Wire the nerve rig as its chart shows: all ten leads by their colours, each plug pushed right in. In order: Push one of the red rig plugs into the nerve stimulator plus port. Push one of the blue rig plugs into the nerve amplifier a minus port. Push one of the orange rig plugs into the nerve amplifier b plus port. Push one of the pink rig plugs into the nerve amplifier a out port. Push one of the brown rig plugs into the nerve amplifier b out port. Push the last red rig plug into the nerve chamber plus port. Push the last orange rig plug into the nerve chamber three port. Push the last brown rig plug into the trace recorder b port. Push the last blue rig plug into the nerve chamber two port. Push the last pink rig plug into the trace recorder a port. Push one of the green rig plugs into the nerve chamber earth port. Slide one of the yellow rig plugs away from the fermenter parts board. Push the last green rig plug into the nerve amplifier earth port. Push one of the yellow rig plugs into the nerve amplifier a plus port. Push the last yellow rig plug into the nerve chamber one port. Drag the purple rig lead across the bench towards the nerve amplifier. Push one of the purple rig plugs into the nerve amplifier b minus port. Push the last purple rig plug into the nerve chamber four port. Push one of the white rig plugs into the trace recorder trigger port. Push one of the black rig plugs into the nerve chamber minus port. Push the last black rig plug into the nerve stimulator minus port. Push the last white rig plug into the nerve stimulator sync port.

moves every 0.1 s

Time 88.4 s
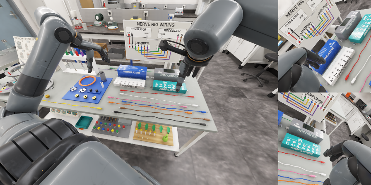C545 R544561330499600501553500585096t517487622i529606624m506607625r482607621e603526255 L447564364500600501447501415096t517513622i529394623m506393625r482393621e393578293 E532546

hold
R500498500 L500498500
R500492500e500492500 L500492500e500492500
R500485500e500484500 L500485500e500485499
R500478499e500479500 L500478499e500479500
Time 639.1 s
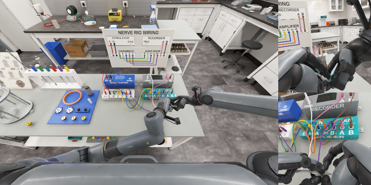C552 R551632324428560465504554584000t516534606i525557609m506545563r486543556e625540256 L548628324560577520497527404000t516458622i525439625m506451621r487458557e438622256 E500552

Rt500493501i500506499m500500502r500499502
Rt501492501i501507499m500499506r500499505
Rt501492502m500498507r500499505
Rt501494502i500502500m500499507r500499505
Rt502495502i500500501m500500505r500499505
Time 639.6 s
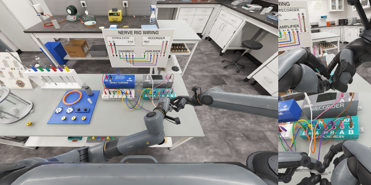C552 R551632324428560464504554584011t517527607i526565608m506543570r487542561e625540256 L547628324560577521498528404000t516457622i525439625m506452621r486457557e438622256 E500552

R500500500t502497501i500499501m500501504r500499505
R501499501t501499501
R507494504
R515488508t500502501 Lt503481492i499513496m500502499
R519485509t500503500 Lt503483493i499512496
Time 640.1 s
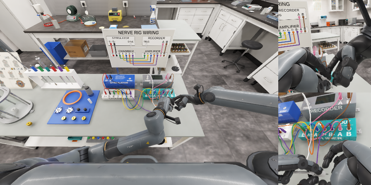C552 R553631325428560464504554584014t518523608i526564609m506544575r487540566e625539255 L548627324560577521498528404000t516457622i525439625m506452621r486457557e438622256 E500552

R518485509t500504499
R510491505t499504499
R504497502
R500500500
hold
hold
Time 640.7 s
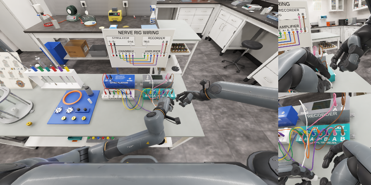C552 R559626328428560465504554584009t517529608i526564609m506544575r487540566e625537254 L548628324560577521498528404000t516457622i525438625m506451621r486457557e438622256 E500552

R499500501502500497500
R498500503503500493500 L499500501
R496500506505501489500 L493499508499499502500
R495500508507501486500 L485497517499498504500
R494501508507501484500 L476496527498497506500
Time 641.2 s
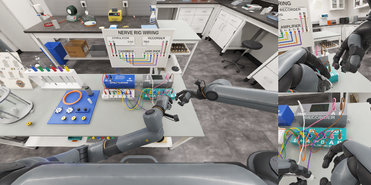C552 R558626331438572470512547588009t517529608i526564609m506544575r487540566e625537254 L544627327558579521498527404000t516457622i525438625m506451621r486457557e437621258 E500552

R493501508507501484500 L470496535497496508500e490492521
R494501509508501484500e499504509 L467496538497496509500
R494501509508501484500 L467495539498496509500t503481492i499514495m500503499
R494501508508502484500 L467495538498495510500t503482492m500502499
R494502507508502484500 L467495538497495510500t503481492m500503499
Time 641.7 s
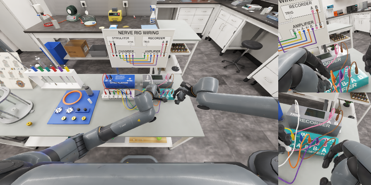C552 R556628335460590480525531592009t517529608i526564609m506544575r487540566e624541259 L529625345545587521501522403000t516457622i525438625m506451621r486457557e433616269 E500552

R495502508508501484500 L467495538497495510500t504478490i499516495m500504498
R495502509507501484500 L467495539498495509500t503480491i499515495e494486523
R494502509507501484500 L468495539498496509500t503482493i499514496m500503499e494485524
R494502508507501484500 L467496539497496510500e496484523
R495502506506501487500 L467495538497495510500t503481492i499515495e497484522
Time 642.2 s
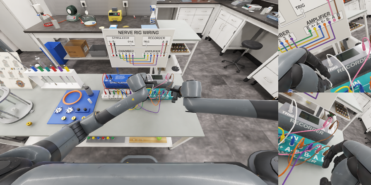C552 R554629340491600496534507594009t517529608i526564609m506544575r487540566e621549270 L508623368525595518507517402000t517456623i525437626m506451622r486457557e430609281 E500552

R497501504505501491500 L467495538498495509500t503480491m500505498e498483521
R499501502503500495500 L468495538498495509500e499482520
L468495538498495509500e500480521
L467495538498495510500t503478490i499517494m500506497
L467498538498496510500t504475488i498519493m500507496
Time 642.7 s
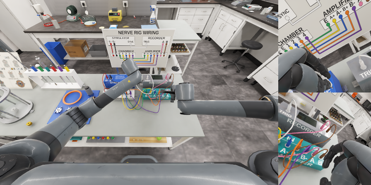C552 R554629342500600501535499594009t517529608i526564609m506544575r487540566e620552273 L490620389507599515513514402000t517456623i525438626m506451622r486457557e430598293 E500552

L472509533498496508500t504474487
L478521526499497506500m500507496
L488527514t504474487i498520493
L496525504
L500516499
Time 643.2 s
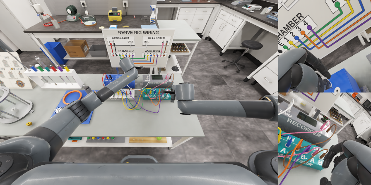C552 R554629342500600500535500594009t517529608i526564609m506544575r487540566e620552273 L480630400497599512516513402000t517456623i525438626m506452621r486457557e432595296 E500552

L501505499t503480491i499516494m500504498
Lt503482492
Li499515495
Lt502482492
hold
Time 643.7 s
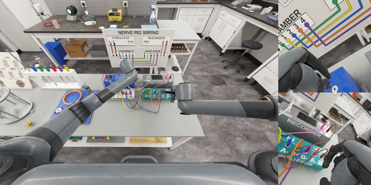C552 R554629342500600500535500594009t517529608i526564609m506544575r487540566e620552273 L480631400498599513516513402000t517455623i525438626m506452621r486457557e432596296 E500552

L499500499500500498500
L499500499501500495500
L497500499502500492500
L497501498502500490500
L497501499502499491500
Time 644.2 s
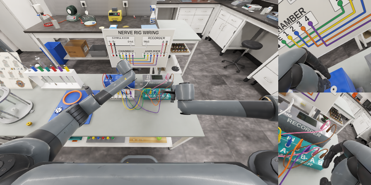C552 R554629342500600500535500594009t517529608i526564609m506544575r487540566e620552273 L480632399506599515517514402000t517455623i525438626m506452621r486457557e430598293 E500552

L498500499501499493500
L499500499
hold
L500500500
hold
hold
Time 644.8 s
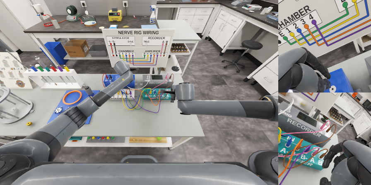C552 R554629342500600500535500594009t517529608i526564609m506544575r487540566e620552273 L479632399514598516519513403000t517455623i525438626m506452621r486457557e428599291 E500552

hold
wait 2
L500500500500500498500
L501501499499500496500
L500502499499500496500
L500504500
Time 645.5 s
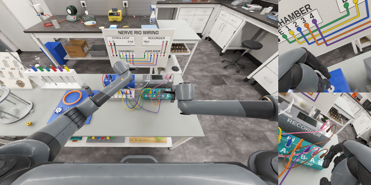C552 R554629342500600500535500594009t517529608i526564609m506544575r487540566e620552273 L479632399518597515519512403000t517455623i525438626m506452621r486457557e428600291 E500552

L499505500
L499506501
L499506501
L500505500
L500506499t502480491i499516494m500504498
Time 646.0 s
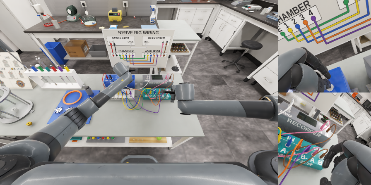C552 R554629342500600500535500594009t517529608i526564609m506544575r487540566e620552273 L479635400519597515519512403000t517455623i525438626m506452621r486457557e428600291 E500552

Lt503477489i499518493m500505497
Lt503475487i498519493m500507497
Lt503474487
hold
L499505500
L499508499
